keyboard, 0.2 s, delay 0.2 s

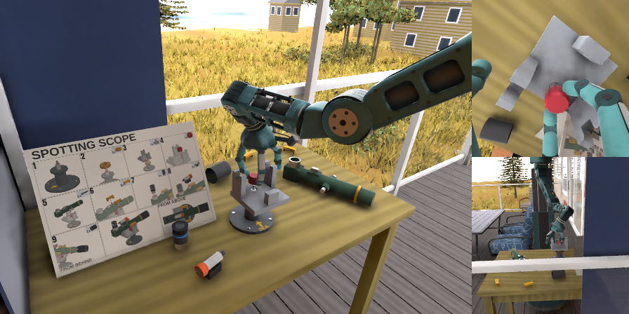R 75 439 744, 3 100 -2, -79 1 -61, 76, tips 0 -86 148, 24 14 154, -22 13 153. Base. Camera 589, 2 46 89, 100 -4 0

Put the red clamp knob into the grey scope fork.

> f8 s1 x15
